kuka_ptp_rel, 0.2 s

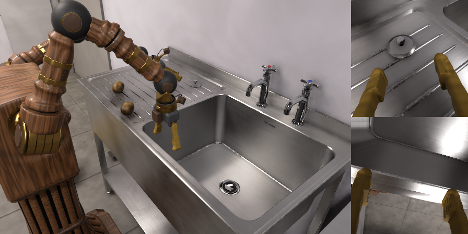R joints 159 0 -18 115 9 -44 -24, 398 -336 334, 0 0 -100, 0 -100 0, 100. L joints 118 6 32 65 -16 -7 -10, 729 46 342, 70 -44 -56, -43 -89 16, 69. Torso joints 299. Camera -10 -939 889, 50 68 -54, 80 -60 0

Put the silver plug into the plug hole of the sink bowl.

L: PTP_REL {A1 -1.39, A2 0.63, A3 1.66, A4 -0.13, A5 3.10, A6 3.26, A7 2.79}
L: GRIP(71.8)
